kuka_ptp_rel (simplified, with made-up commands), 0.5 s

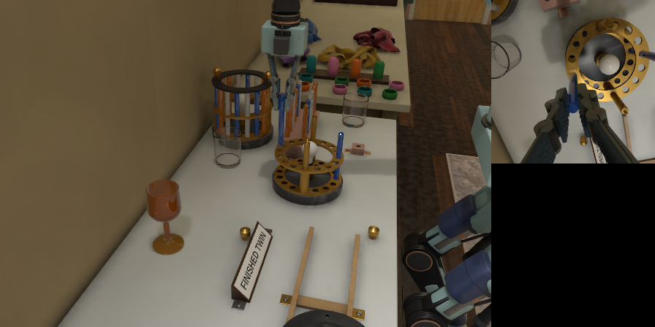R joints -3 31 9 85 -5 64 -78, 564 91 228, 0 1 -100, -100 -3 0, 12. Torso joints 323. Base. Camera 371 1114 669, 23 -83 -51, -96 -27 0

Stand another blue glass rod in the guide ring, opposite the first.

PTP_REL {A1 -0.45, A2 2.22, A3 -0.40, A4 3.10, A5 -1.11, A6 -5.53, A7 0.91}
GRIP(0.0)
